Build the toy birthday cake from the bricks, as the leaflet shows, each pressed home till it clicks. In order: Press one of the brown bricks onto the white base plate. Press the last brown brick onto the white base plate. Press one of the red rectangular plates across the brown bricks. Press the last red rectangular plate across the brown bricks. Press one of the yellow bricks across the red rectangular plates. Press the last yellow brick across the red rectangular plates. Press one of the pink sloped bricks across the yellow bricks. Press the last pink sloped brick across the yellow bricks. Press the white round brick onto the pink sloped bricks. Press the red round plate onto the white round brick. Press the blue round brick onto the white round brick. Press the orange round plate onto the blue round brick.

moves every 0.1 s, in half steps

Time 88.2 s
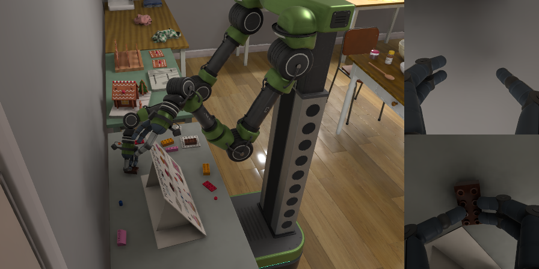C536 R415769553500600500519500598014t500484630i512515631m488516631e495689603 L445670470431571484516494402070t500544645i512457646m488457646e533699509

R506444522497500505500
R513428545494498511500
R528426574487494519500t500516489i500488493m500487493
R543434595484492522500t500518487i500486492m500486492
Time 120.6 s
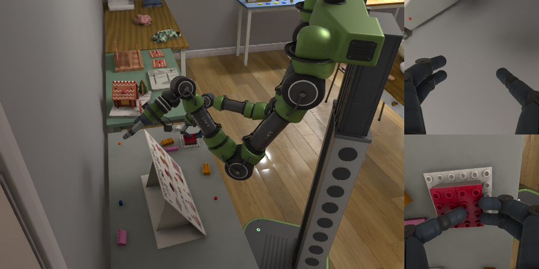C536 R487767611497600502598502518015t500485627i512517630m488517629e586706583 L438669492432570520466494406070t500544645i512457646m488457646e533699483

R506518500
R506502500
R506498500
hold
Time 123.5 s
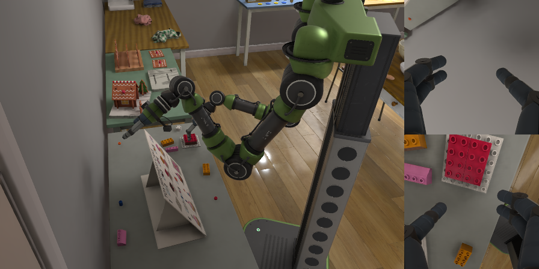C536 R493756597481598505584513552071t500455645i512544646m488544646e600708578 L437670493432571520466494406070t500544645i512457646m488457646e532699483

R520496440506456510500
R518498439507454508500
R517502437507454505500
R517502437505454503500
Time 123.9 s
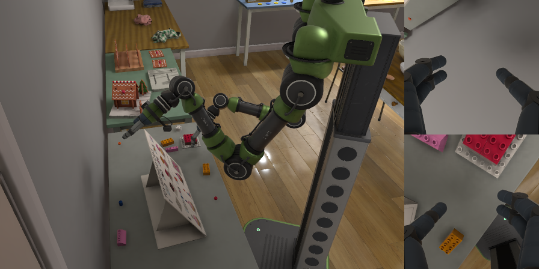C536 R496756587476597504568514572071t500455645i512544646m488543646e605708577 L437670493432571520466494406070t500544645i512457646m488457646e532699483

R517502437506454500500
R518502436505454496500
R517502437505454493500
R517502437505454490500
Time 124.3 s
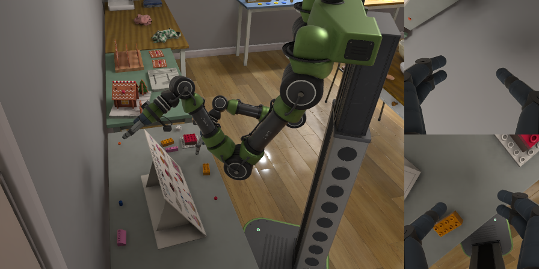C536 R498756576477597501546510588071t500455645i512544646m488543646e604708577 L437670493432571520466494406070t500544645i512457646m488457646e532699483

R515502439505456488500
R515502439507456486500
R514506440505458485500
R514508440505458482500
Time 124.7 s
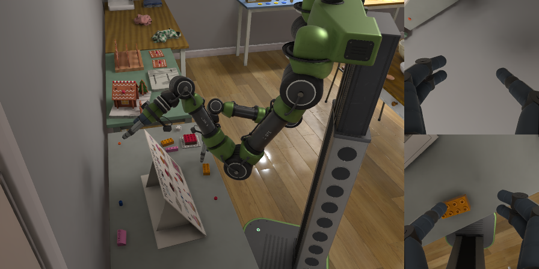C536 R501757564486599499518503598071t500455645i512544646m488543646e600708577 L437670493432571520466494406070t500544645i512457646m488457646e532699483

R511512445504462480500
R510512451504466480500
R510514460503472482500
R508510469501478486500
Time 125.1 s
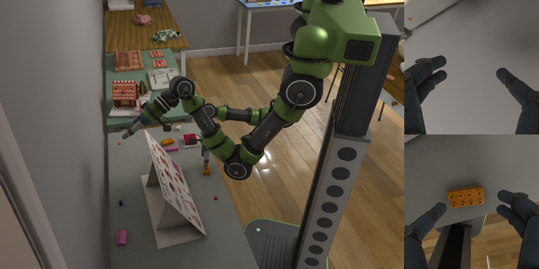C536 R503759556496600500500500600071t500455645i512544646m488543646e591707577 L437670493432571520466494406070t500544645i512457646m488457646e532699483

R505506482
hold
R503500497
hold
R502500499500500500500
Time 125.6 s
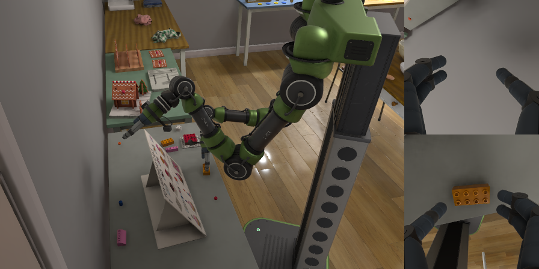C536 R504760554500600500495500600071t500455645i512544646m488543646e589707576 L437670493432571520466494406070t500544645i512457646m488457646e532699483

R503502500
R503516500
R503532500
R502542499
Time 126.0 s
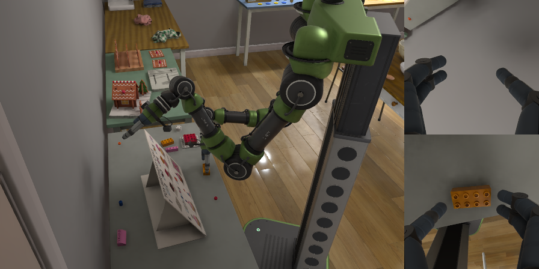C536 R504764554500600500495500600071t500455645i512544646m488543646e589707576 L437670493432571520466494406070t500544645i512457646m488457646e532699483

R502540499
R502532499
R503522500
R501512502
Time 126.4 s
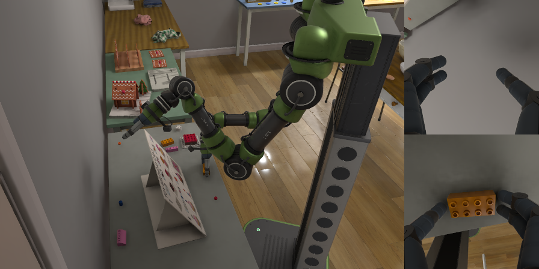C536 R504769554500600500494500600071t500455645i512544646m488543646e589707576 L437670493432571520466494406070t500544645i512457646m488457646e532699483

hold
hold
hold
Rt500504495i500496494m500496494
Rt500505493i500495493m500495493
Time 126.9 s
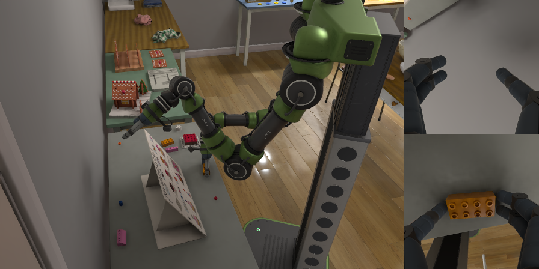C536 R504770554500600500495500600066t500458643i512541643m488541643e589707576 L437670493432571520466494406070t500544645i512457646m488457646e532699483

Ri500495493m500496493
Rt500504493i500496493m500496493
Rt500501500i500499500m500499500
Rt500512499i500492501m500493501
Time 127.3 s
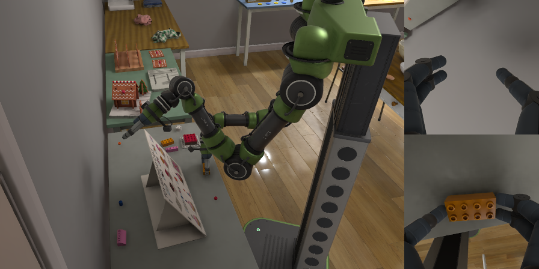C536 R504770554500600500495500600061t500460637i512538638m488538638e589707576 L437670493432571520466494406070t500544645i512457646m488457646e532699483

Rt500523496i500484500m500485500
Rt500531490i500477495m500477495
R502498499t500529490i500476494m500476494
R502484499t500528489i500476493m500476493
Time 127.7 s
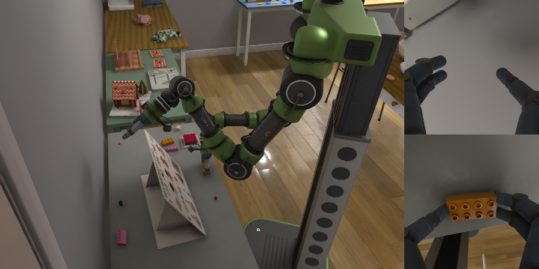C536 R504770554500600500495500600057t500464638i512538640m488538640e589707576 L437670493432571520466494406070t500544645i512457646m488457646e532699483

R501470502500502500500
R499452511500510506500
R494444524498520510500
R491444535498530515500
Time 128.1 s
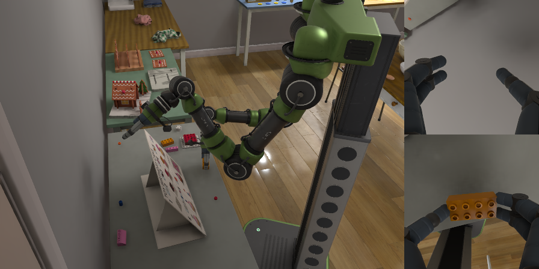C536 R503762556496600499502501600057t500464638i512538640m488538640e591707577 L437670493432571520466494406070t500544645i512457646m488457646e532699483

R489452542496534517500
R487460546496538520500
R486466547493540519500
R484470549493540519500
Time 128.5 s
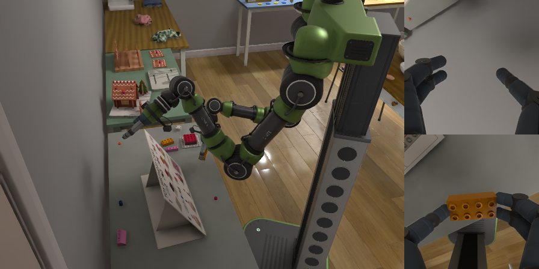C536 R500755564485599498525506597057t500464638i512538640m488538640e598708577 L437670493432571520466494406070t500544645i512457646m488457646e532699483

R485472550493540517500
R484476551493540514500
R484478551492542512500
R482484553494542508500
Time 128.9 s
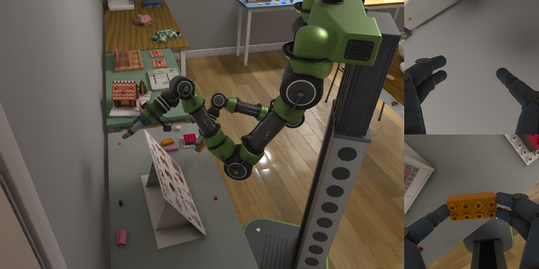C536 R497751572477597498544512589057t500464638i512538640m488538640e603708577 L437670493432571520466494406070t500544645i512457646m488457646e532699483

R482488556494544505500
R481492557494544502500
R479494555494544500500
R479496555495542497500
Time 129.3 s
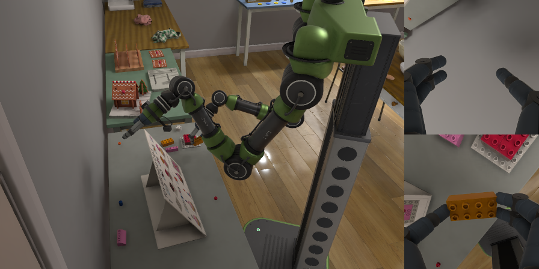C536 R493749583476597501568516571057t500464638i512538640m488538640e603708577 L437670493432571520466494406070t500544645i512457646m488457646e532699483

R479498555493542492500
R479502555494542490500
R478506554492540485500
R480510553494540484500
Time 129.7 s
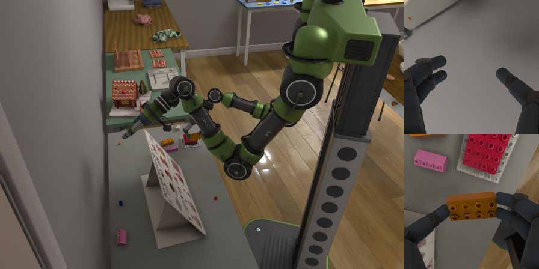C536 R489750593483599502585514551057t500464638i512538640m488538640e597708578 L437670493432571520466494406070t500544645i512457646m488457646e532699483

R480510553493540483500t500527490i500476492
R480514553494540481500
R481516551495538483500
R483524547497534484500
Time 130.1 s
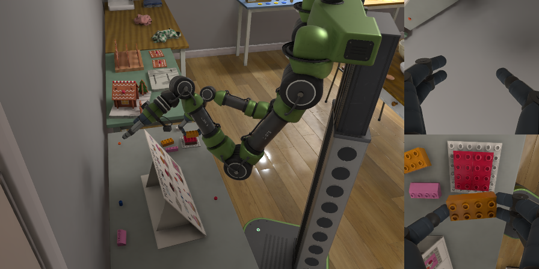C536 R485753602494600500596505529057t500464638i512538639m488538640e589707581 L437670493432571520466494406070t500544645i512457646m488457646e532699483

R486530539498528486500
R491534524499518490500
R496532511
R500520503
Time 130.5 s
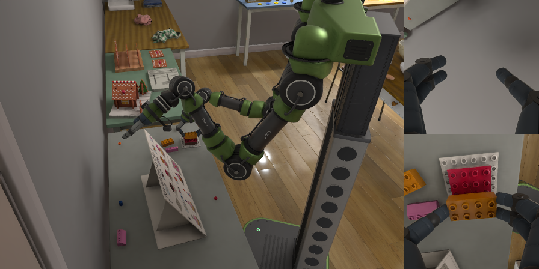C536 R484759606500600500598500519057t500464638i512538639m488538640e583706583 L437670493432571520466494406070t500544645i512457646m488457646e532699483

hold
hold
hold
R500504500502500499500
R500510500503500497500
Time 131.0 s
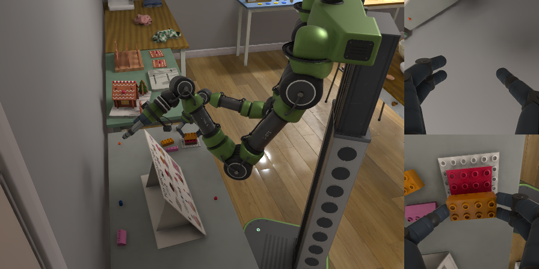C536 R484760606500600500598500519057t500464638i512538639m488538640e583706583 L437670493432571520466494406070t500544645i512457646m488457646e532699483

R500512500
R502510499
hold
R503502500
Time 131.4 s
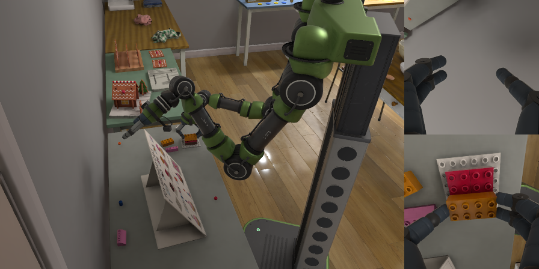C536 R483762606501600501598498519057t500464638i512538639m488538639e583706583 L437670493432571520466494406070t500544645i512457646m488457646e532699483

hold
R500502500
R502502499
R503504497
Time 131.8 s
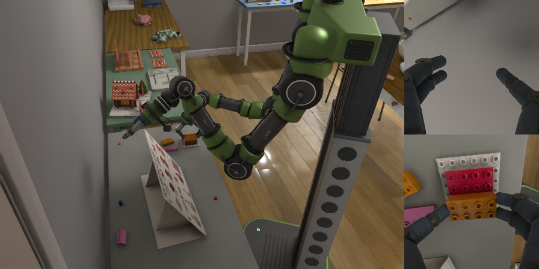C536 R483762606501600501598498519057t500463638i512538639m488537639e583706583 L437670493432571520466494406070t500544645i512457646m488457646e532699483

R503512497
R503522500
R503530500
R503538500t500526492m500476493
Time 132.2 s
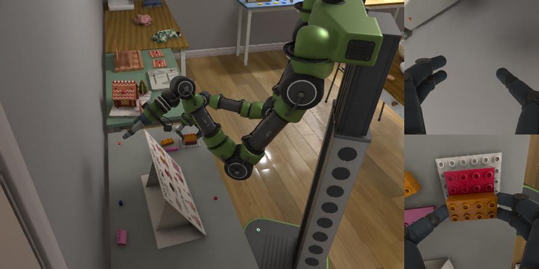C536 R483763606501600502598499519057t500464637i512538638m488538639e582706583 L438669493432571520466494406070t500544645i512457646m488457646e533699483

R504534499t500527490i500477494m500477494
R504530499
R504514499
R504498499
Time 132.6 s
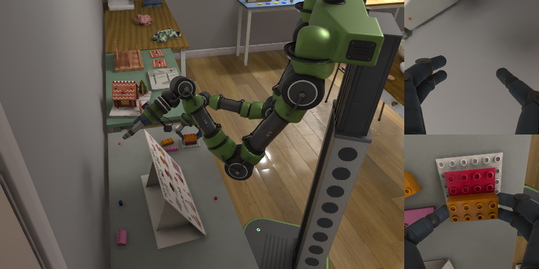C536 R483763606501600502598499519057t500465636i512539638m488538638e582706583 L438670493432571520466494406070t500544645i512457646m488457646e533699483

R504496499
hold
hold
R504498499
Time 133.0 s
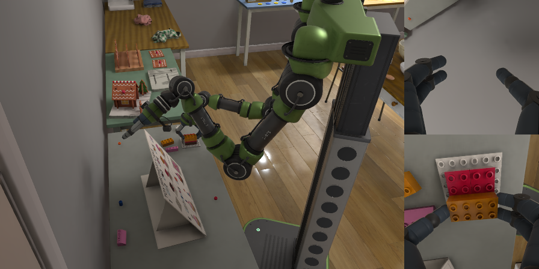C536 R483763606502600501598498519057t500465636i512539638m488539638e582706583 L437670493432571520466494406070t500544645i512457646m488457646e532699483

hold
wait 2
Rt500514496i500488498m500488498
R502500499t500499500i500499500m500499500
Rt500499502i500501502m500501502
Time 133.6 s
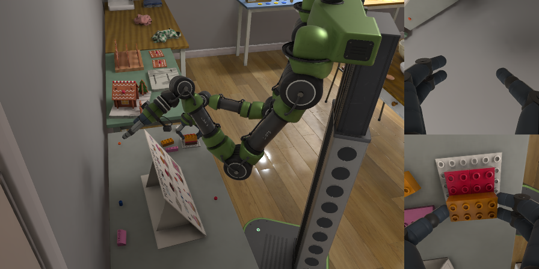C536 R484763606502600501598498519058t500463636i512539638m488539639e583706583 L437670493432571520466494406070t500544645i512457646m488457646e532699483

Rt500498505i500503505m500503505
Rt500498507i500504507m500502506
Rt500497506i500503506m500503506
R501500502t500497504m500502503
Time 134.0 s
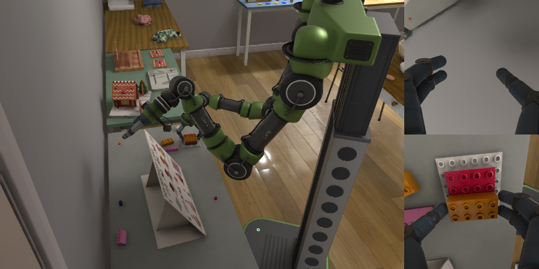C536 R483763606502600501598498519068t500459644i512544645m488544645e583706583 L437670493432571520466494406070t500544645i512457646m488457646e532699483

R501496502t500497502m500501501
R503480500
R500460500t500498500
R487442501500496500500
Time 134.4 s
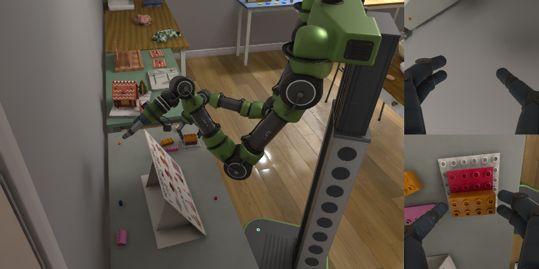C536 R484761606501600501598498519070t500457645i512544646m488544646e583706583 L437670493432571520466494406070t500544645i512457646m488457646e532699483

R469434501500492500500
R441442499500486500500
R418456500500478500500
R404484499498474501500
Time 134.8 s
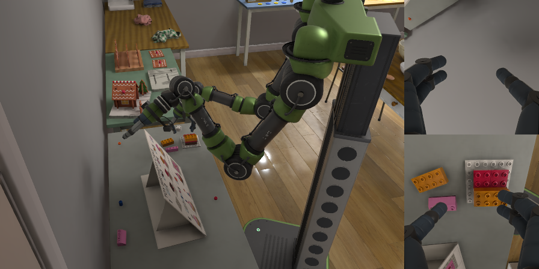C536 R472750606501600501596498529071t500456645i512544646m488544646e573703586 L437670493432571520466494406070t500544645i512457646m488457646e532699483

R401508499498472501500
R411530501498474501500
R425540502498476501500
R447544504497480503500
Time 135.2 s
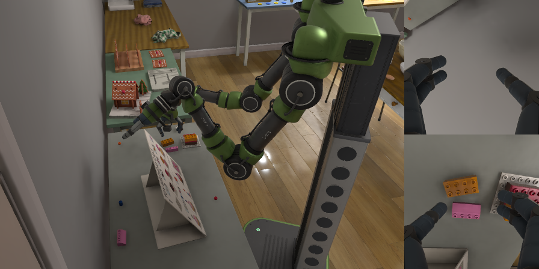C536 R457756607501600501590499543071t500456645i512544646m488544646e557695590 L437670493432571520466494406070t500544645i512457646m488457646e532699483

R466540503498484504500
R484528503
hold
hold
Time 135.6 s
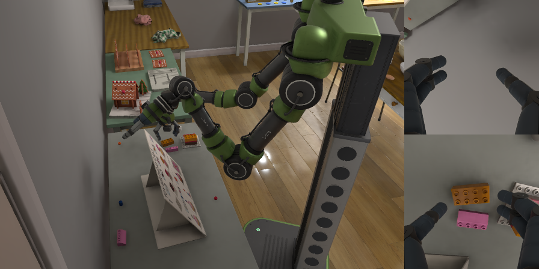C536 R453760607500600500588500548071t500456645i512544646m488544646e551692592 L437670493432571520466494406070t500544645i512457646m488457646e533699483

R503498500500500500500
hold
R501502502
R500516500
R500532500500498500500
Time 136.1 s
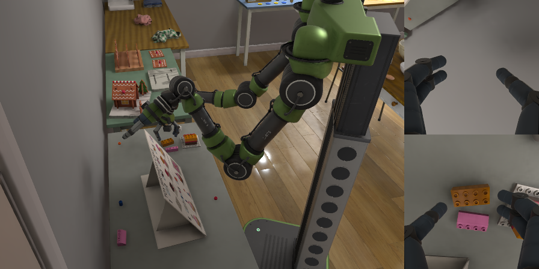C536 R453762607500600500588500548071t500456645i512544646m488544646e551691592 L437670493432571520466494406070t500544645i512457646m488457646e533699483

R500540500
R500538500
R502530499
R503522500
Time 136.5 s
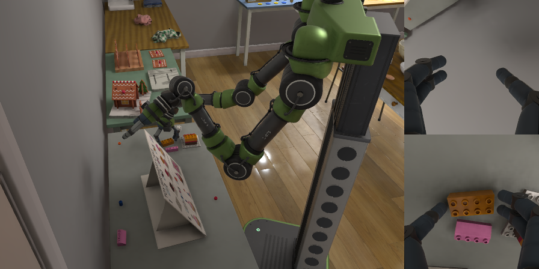C536 R453768607500600500587500549071t500456645i512544646m488544646e549690593 L437670493432571520466494406070t500544645i512457646m488457646e533699483

R502512499
hold
R502498499
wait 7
Rt500505493i500494493m500495493
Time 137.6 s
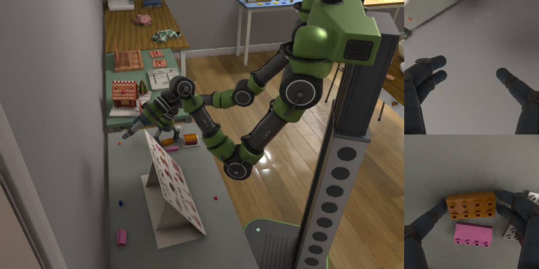C536 R453770607500600500587500549071t500456645i512544646m488544646e548689593 L437670493432571520466494406070t500544645i512457646m488457646e533699483

hold
Rt500504493i500495493m500495493
Rt500501498i500499498m500495493
Rt500505500i500497500m500496500
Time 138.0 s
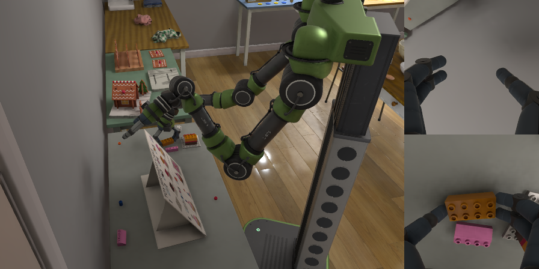C536 R453770607500600500587500549061t500460638i512538639m488538638e548689593 L437670493432571520466494406070t500544645i512457646m488457646e533699483

Rt500518497i500488499m500489500
Rt500529491i500480496m500482499
Rt500530489i500477494m500477495
R504490499t500528489i500476493m500476494
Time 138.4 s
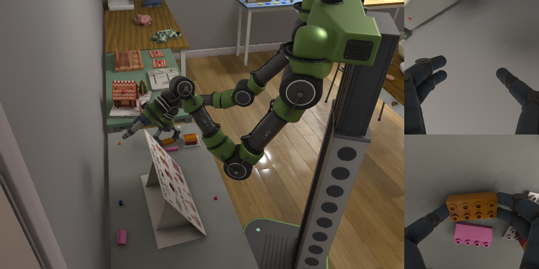C536 R453770607500600500587500549057t500464638i512538639m488538639e548689593 L437670493432571520466494406070t500544645i512457646m488457646e533699483

R504476499m500476493
R508456501500502500500
R515436502500506500500
R531424508500510500500
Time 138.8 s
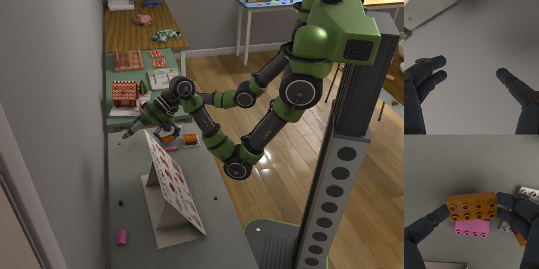C536 R454765607500600500588500548057t500464637i512538639m488538639e551692592 L437670493432571520466494406070t500544645i512457646m488457646e533699483

R549416510501516502500
R567420516501520502500
R581428519500524500500
R592450523499528498500
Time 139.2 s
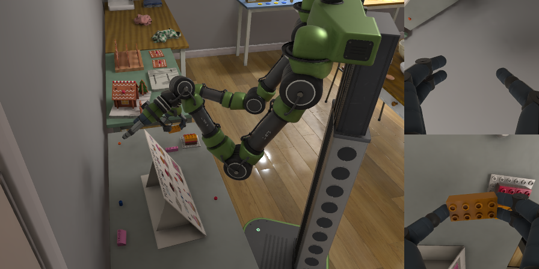C536 R464750610499600500593501538057t500464637i512538639m488538639e563699590 L437670493432571520466494406070t500544645i512457646m488457646e533699483

R599478525499530498500
R591508522499528498500
R574534518500522497500
R547546512500514497500
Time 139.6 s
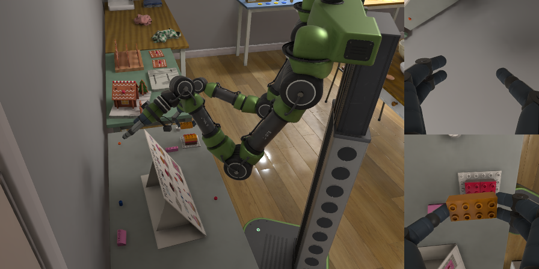C536 R479749614499600500598501522057t500464637i512538639m488538639e577704587 L438670493432571520466494406070t500544645i512457646m488457646e532699483

R524546506
R510534502
hold
hold
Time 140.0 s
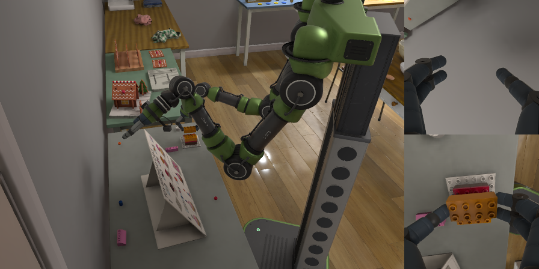C536 R482756615500600500598500519057t500464637i512538639m488538639e580705586 L437670493432571520466494406070t500544645i512457646m488457646e532699483

hold
Ri500475492
hold
R502504499
R500516500
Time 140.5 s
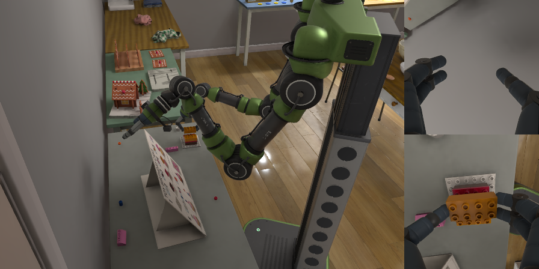C536 R482756615500600500598500519057t500464637i512538639m488538639e580705586 L437670493432571520466494406070t500544645i512457646m488457646e532699483

R500524497
R500526497
R502522496
R502516496
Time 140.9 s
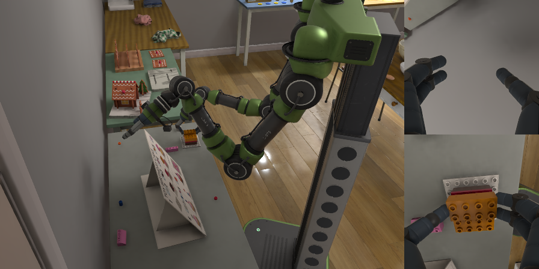C536 R482761614501600500598500519057t500464637i512538639m488538639e580705586 L437670493432571520466494406070t500544645i512457646m488457646e532699483

R502510496
hold
R502502499
R504500499
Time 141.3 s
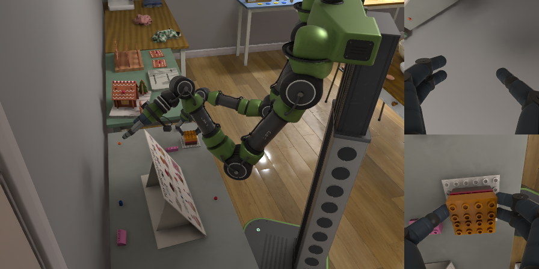C536 R482762614500600500598500519057t500464637i512538639m488538639e580705586 L437670493432571520466494406070t500544645i512457646m488457646e532699483

R504500502
R503502500
R501508502
R500516500
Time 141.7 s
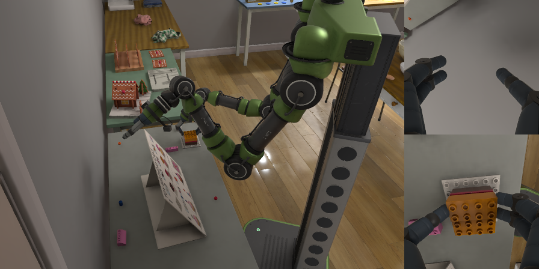C536 R482762614500600500598500519057t500464637i512538639m488538639e580705586 L437670493432571520466494406070t500544645i512457646m488457646e532699483

R502524499
R502532499
R503536500t500526492i500475492
R503532500t500527490i500477495m500477495
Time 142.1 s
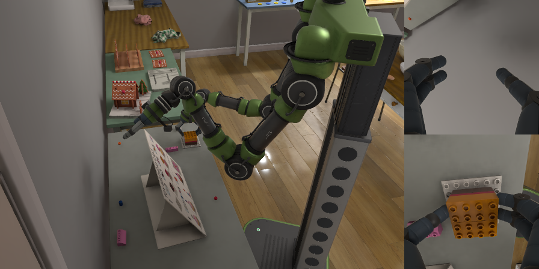C536 R482764614500600500598500519057t500465636i512538638m488538637e580705586 L438669493432571520466494406070t500544645i512457646m488457646e533699483

R503520500
R503502500
R503494500499500498500
hold
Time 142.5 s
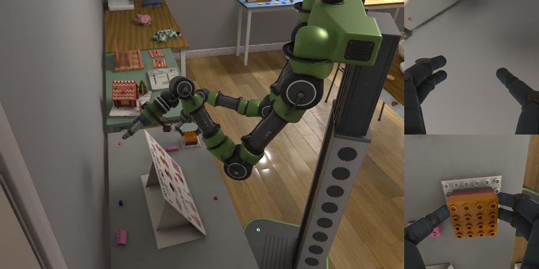C536 R482763614501600500598499519057t500465636i512539638m488539638e579705586 L437670493432571520466494406070t500544645i512457646m488457646e532699483

hold
R504496499
hold
hold
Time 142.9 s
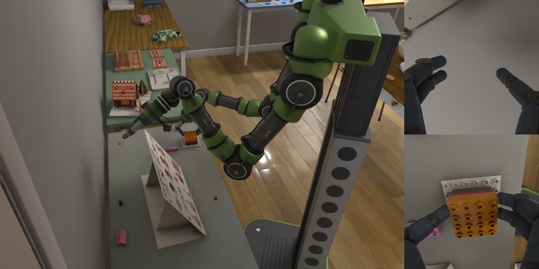C536 R482763614501600500598499519057t500465636i512539639m488539639e580705586 L438670493432571520466494406070t500544645i512457646m488457646e532699483

hold
Rt500514496i500487498m500487498 Lt500500499m500500499
R502500499t500500499i500499500m500499500
R502498499t500499502i500501502m500501502
R502492499t500498505i500503505m500503505
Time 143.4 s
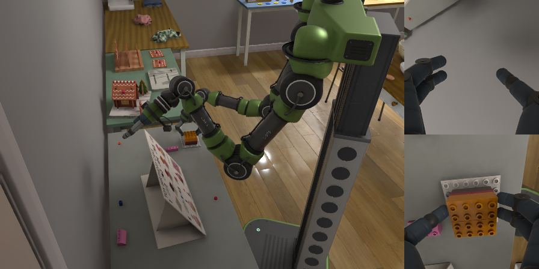C536 R482763614501600500598499519060t500462636i512540639m488540639e580705586 L437670493432571520466494406070t500544644i512457646m488457645e532699483

R503476500t500498507i500502506m500502506
R503464500t500497506i500503506m500503506 L502500499
R503466500t500497505i500501503m500502503 L499508496507494499500
R504476502t500497502m500501501 L493518492514488498500
